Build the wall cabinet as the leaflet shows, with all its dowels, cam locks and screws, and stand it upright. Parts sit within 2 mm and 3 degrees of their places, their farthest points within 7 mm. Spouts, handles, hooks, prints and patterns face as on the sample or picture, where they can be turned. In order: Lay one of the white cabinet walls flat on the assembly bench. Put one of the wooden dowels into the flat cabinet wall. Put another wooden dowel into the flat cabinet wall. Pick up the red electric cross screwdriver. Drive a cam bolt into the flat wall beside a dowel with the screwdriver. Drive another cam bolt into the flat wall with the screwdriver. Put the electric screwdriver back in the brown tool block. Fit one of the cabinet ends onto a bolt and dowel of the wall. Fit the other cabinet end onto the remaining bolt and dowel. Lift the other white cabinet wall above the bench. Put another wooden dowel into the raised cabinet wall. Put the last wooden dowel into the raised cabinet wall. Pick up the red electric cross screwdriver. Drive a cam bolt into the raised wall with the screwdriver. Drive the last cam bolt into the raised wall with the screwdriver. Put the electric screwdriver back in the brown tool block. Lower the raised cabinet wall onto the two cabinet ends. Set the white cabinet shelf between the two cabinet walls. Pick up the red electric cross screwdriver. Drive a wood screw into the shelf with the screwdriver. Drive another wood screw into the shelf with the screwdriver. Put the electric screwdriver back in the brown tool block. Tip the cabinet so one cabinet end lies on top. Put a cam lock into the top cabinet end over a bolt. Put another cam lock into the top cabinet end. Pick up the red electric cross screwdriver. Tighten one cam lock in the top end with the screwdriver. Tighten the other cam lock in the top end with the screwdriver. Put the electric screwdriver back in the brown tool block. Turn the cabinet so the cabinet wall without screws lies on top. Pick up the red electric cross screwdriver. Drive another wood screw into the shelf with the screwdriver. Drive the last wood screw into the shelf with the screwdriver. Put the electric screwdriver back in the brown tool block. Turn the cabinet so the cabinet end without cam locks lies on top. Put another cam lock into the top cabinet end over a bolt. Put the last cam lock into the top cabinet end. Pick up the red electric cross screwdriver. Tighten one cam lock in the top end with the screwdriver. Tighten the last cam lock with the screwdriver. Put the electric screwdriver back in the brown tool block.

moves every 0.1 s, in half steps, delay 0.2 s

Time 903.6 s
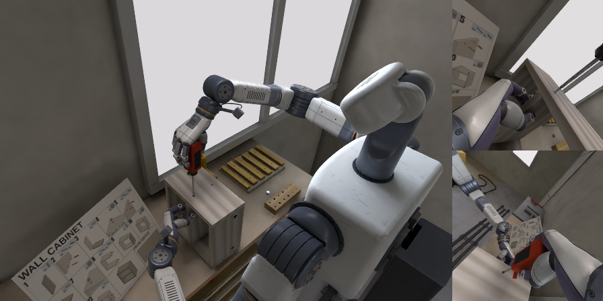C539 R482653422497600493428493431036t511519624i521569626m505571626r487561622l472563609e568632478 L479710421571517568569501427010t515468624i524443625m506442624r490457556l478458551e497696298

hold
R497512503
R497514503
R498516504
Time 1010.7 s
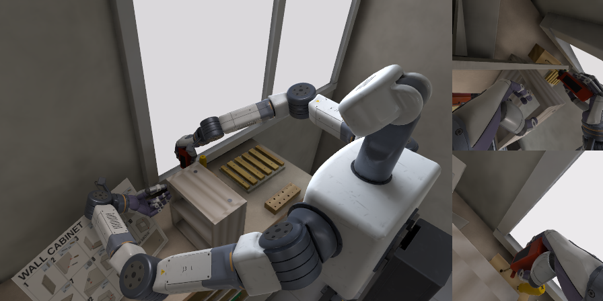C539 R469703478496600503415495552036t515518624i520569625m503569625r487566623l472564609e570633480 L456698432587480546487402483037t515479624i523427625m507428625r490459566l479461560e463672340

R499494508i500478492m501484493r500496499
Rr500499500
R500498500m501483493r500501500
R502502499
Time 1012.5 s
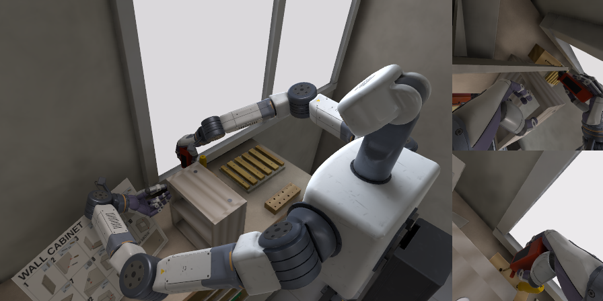C539 R470703479496600503415495552036t516518624i521569625m504569625r488563622l472564609e571633481 L456698432587480546487402483037t515479624i523427625m507428625r490459566l479461560e463672340

hold
R500504500
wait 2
R503498503
R505494506
hold
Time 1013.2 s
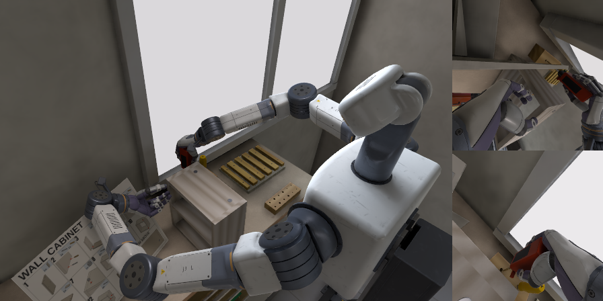C539 R470703478496600503415495552036t515518624i521569625m504569625r488563622l472564609e571633480 L456698432587480546487402483037t515479624i523427625m507428625r490459566l479461560e463672340

hold
R500498500
R500502500
hold
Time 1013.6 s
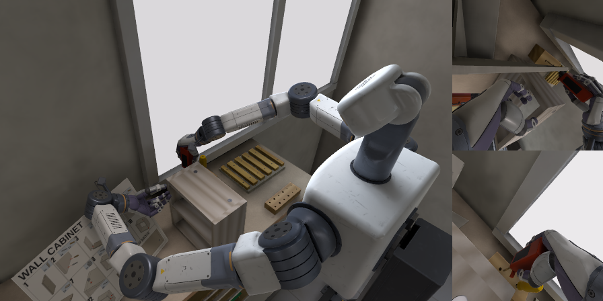C539 R470703479496600503415495552036t516518624i521569625m504569625r488563622l472564609e572633481 L456698432587480546487402483037t515479624i523427625m507428625r490459566l479461560e463672340

R502502499
hold
hold
R500504500
hold
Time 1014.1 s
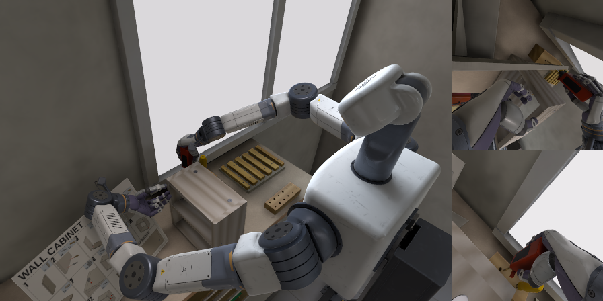C539 R470703479496600503415495552036t515518624i521569625m504569625r488563622l472564609e572633481 L456698432587480546487402483037t515479624i523427625m507428625r490459566l479461560e463672340

hold
R499496498
R497492497
R492490491
R488492486
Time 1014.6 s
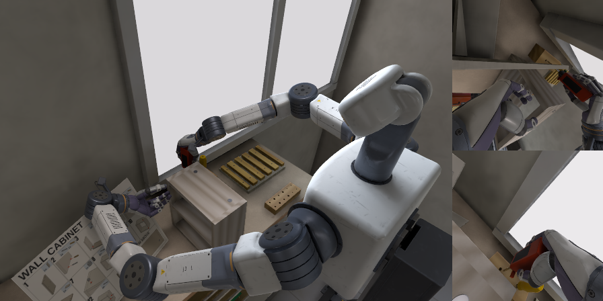C539 R470703479496600503415495552036t515518624i521569625m504569625r488563622l472564609e572633481 L456698432587480546487402483037t515479624i523427625m507428625r490459566l479461560e463672340

R491496486
R496500493
R500502500
R501504502
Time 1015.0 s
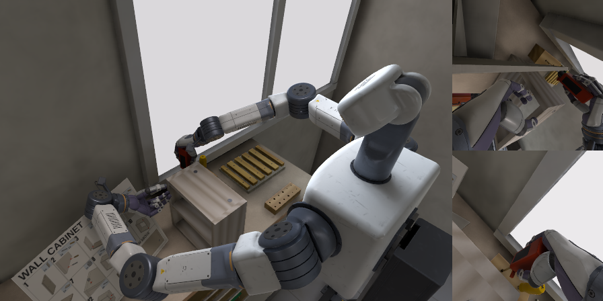C539 R469703477496600503415495552036t516518624i521569625m504569625r488563622l472564609e570633480 L456698432587480546487402483037t515479624i523427625m507428625r490459566l479461560e463672340

R501504502
R500502500
hold
hold
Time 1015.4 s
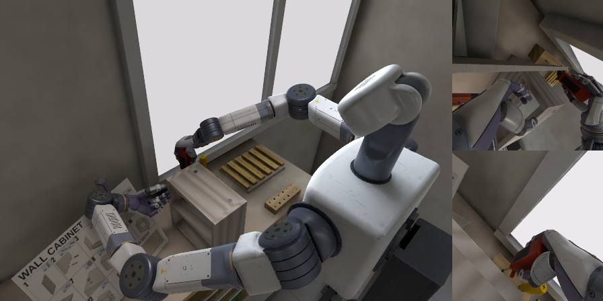C539 R469704477496600503415495552036t516518624i521569625m504569625r488563622l472564609e570634480 L456698432587480546487402483037t515479624i523427625m507428625r490459566l479461560e463672340

R502498499t503536489i498477492m501483493
hold
hold
hold
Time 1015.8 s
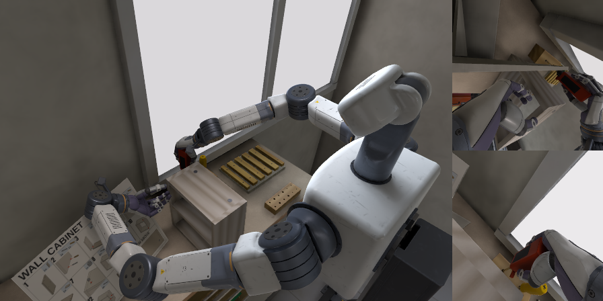C539 R468704477496600503415495552036t516518624i521569625m505569625r488563622l472564609e570634480 L456698432587480546487402483037t515479624i523427625m507428625r490459566l479461560e463672340

R500502500
R500508500
R500514500
R502518499
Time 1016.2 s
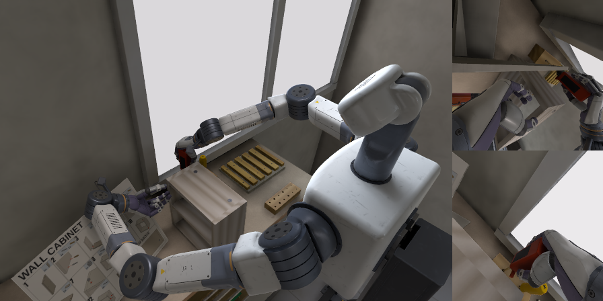C539 R469705477496600503415495552036t516518624i519569625m505568625r488563622l472564609e570634480 L456698432587480546487402483037t515479624i523427625m507428625r490459566l479461560e463672340

R502526499
R502534499e489514493
R500536500
R499536498
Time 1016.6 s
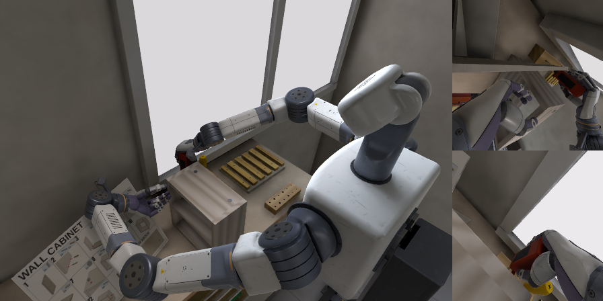C539 R469709477496600503415495552036t516518624i519569625m505568625r488563622l472564609e570637479 L456698432587480546487402483037t515479624i523427625m507428625r490459566l479461560e463672340

R502534499
R502526499t501536489r500500501
R500518500
R502512499r499502501
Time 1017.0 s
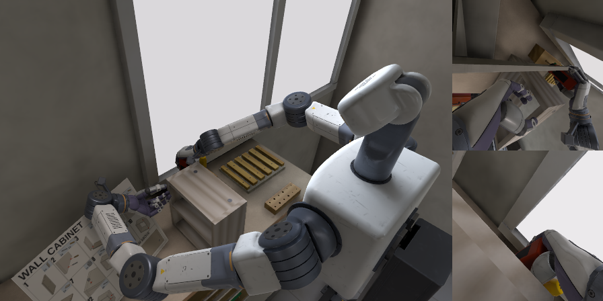C539 R469716477496600503415495552036t516518624i519569625m505568625r488563622l472564609e569640478 L456698432587480546487402483037t515479624i523427625m507428625r490459566l479461560e463672340

R500506500r499505501
R500502500
Rt502535489i501479493m500485494r501496498
Rr501492497
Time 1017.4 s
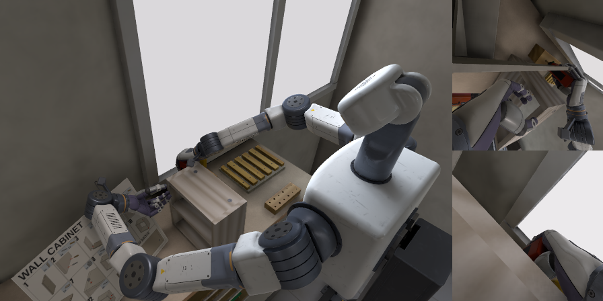C539 R469719477496600503415495552036t516518624i519569625m505568625r487566624l472564609e568642477 L456698432587480546487402483037t515479624i523427625m507428625r490459566l479461560e463672340

Rr501492497
Ri499478493m500484494r500498500
hold
R500500500t500519496i500488497m500492497r500500501
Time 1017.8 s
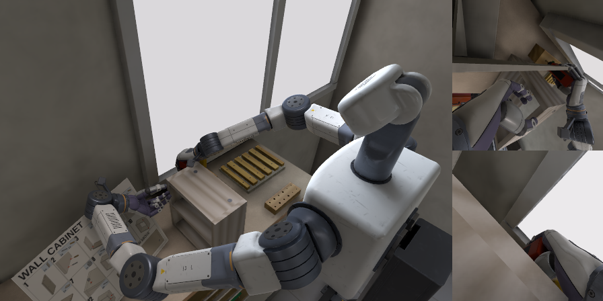C539 R469719477496600503415495552036t516518624i521569625m505569625r488562622l472564609e568643477 L456698432587480546487402483037t515479624i523427625m507428625r490459566l479461560e463672340

Rt500499500i501500500m501500500r500500499
Rt500498500i501502500m500502500r500502499l500502500
Rt500496500i500504500m500504500r500504499l500505500
Rt500492500i500510500m500511500r500512500l500514500
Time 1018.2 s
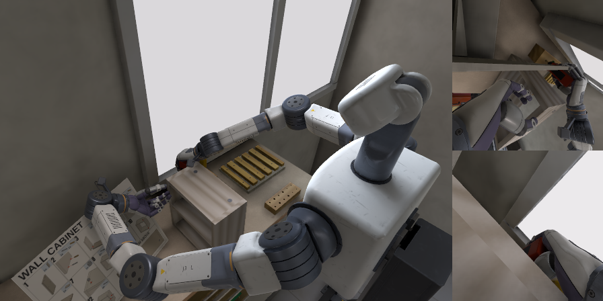C539 R469719477496600503415495552039t516516624i521570626m505570626r487563622l472564609e568643477 L456698432587480546487402483037t515479624i523427625m507428625r490459566l479461560e463672340

Rt499490500i500514500m500513500r500518500l500516500
Rt499493500i500509500m499509500r500516500l501513500
Rt499499500l501507500
Rt500503500l500505500
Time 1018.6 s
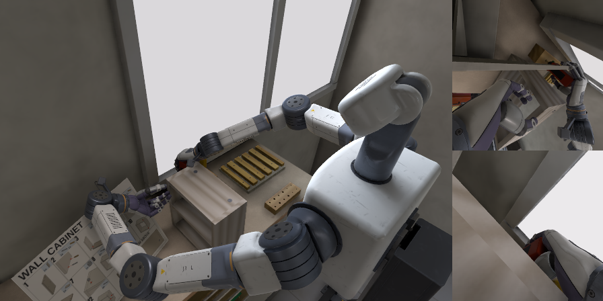C539 R469719477496600503415495552059t515508624i521583626m505582626r487578622l472579610e568643477 L456698432587480546487402483037t515479624i523427625m507428625r490459566l479461560e463672340

hold
hold
hold
R500468500 L492484484
R500434500 L485466466
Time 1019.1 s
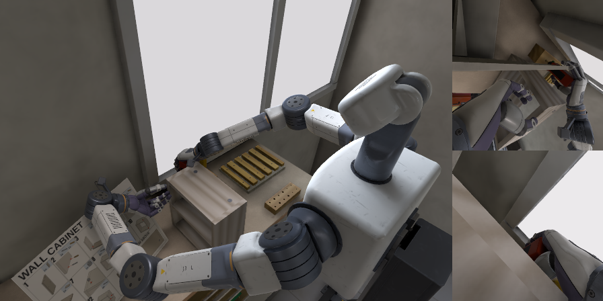C539 R469719477496600503415495552059t515510624i521584626m504583626r487584622l472586610e568643477 L456698432587480546487402483037t515479624i523427625m507428625r490459566l479461560e463672340

R500402500e510440515 L477450451
R506394498e513434515 L478446445
R524394504e529434523 L480454454e490488469
R548408514e553442532 L486466467e492486475
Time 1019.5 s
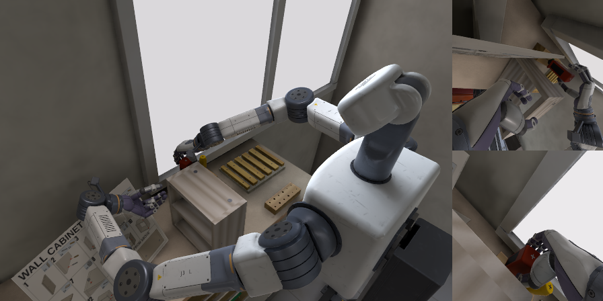C539 R469706477496600503415495552059t515510624i521584626m504583626r487584622l472586610e570637479 L453691425587481546487402483037t515479624i523427625m507428625r490459566l479461560e461670335

R575428524e575454539 L494484487
R594442528e591458541
R601448528
R597452526
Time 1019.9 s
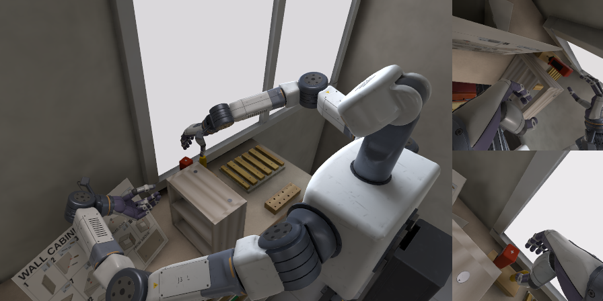C539 R479689480496600504415495552059t515510624i521584626m504583626r487584622l472586610e579625485 L450685419587481546487402483037t515479624i523427625m507428625r490459566l479461560e460667329

R578462518
R556474514
R528488508
R509496505
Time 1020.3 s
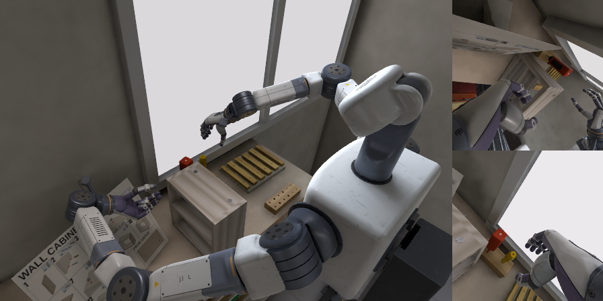C539 R497680484496600503415494552059t515510624i521584626m504583626r487584622l472586610e598619491 L451685419587480546487402483037t515479624i523427625m507428625r490459566l479461560e460667329

hold
hold
hold
hold
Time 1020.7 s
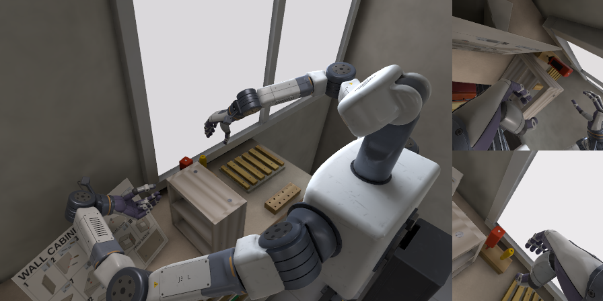C539 R499679485496600503415495552059t515510624i521584626m504583626r487584622l472586610e602619492 L450686419587480546487402483037t515479624i523427625m507428625r490459566l479461560e460667329

hold
hold
hold
hold
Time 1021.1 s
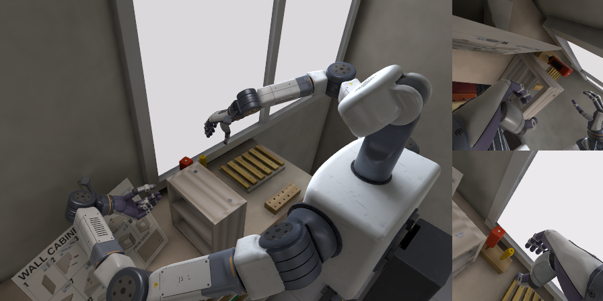C539 R499679485496600503415495552059t515510624i521584626m504583626r487584622l472586610e602619492 L451686419587480546487402483037t515479624i523427625m507428625r490459566l479461560e460667329

hold
hold
hold
hold
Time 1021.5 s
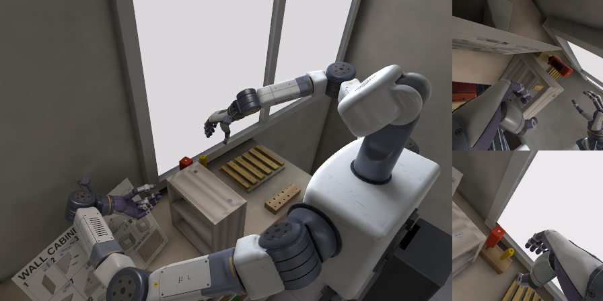C539 R499679485496600503415495552059t515510624i521584626m504583626r487584622l472586610e602619492 L450686419587480546487402483037t515479624i523427625m507428625r490459566l479461560e460667329

hold
hold
hold
hold
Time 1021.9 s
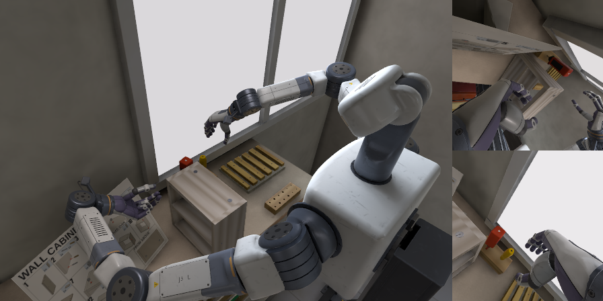C539 R499679485496600503415495552059t515510624i521584626m504583626r487584622l472586610e602619492 L451686419587480546487402483037t515479624i523427625m507428625r490459566l479461560e460667329

done
